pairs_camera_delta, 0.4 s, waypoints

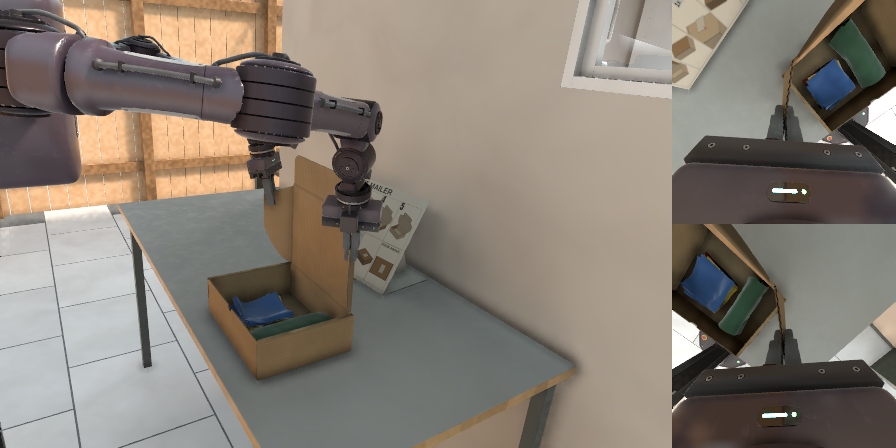R 31 61 975, -1 85 52, 98 12 -17, 3. L -172 -64 1277, 14 94 30, -25 33 -91, 3. Base. Camera 1461, 6 -94 -34

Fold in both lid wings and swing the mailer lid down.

R: position x=-13 y=-3 z=+4 rotation rx=-0.9 ry=+12.6 rz=+5.0 grip=+1 | L: position x=-1 y=+5 z=-14 rotation rx=+0.8 ry=-13.3 rz=-4.7 grip=+1 | base forward=+0 left=+0 turn_left=+0.0
